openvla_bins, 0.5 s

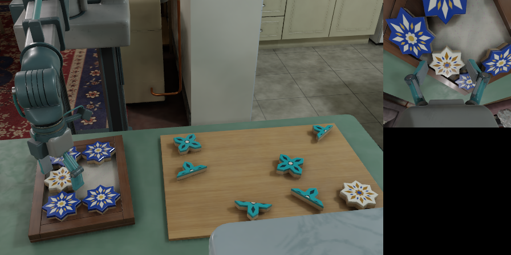R -286 111 875, 0 81 59, 85 31 -43, 85. Camera 637, 0 -81 -59

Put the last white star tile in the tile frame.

180 111 111 128 134 132 241
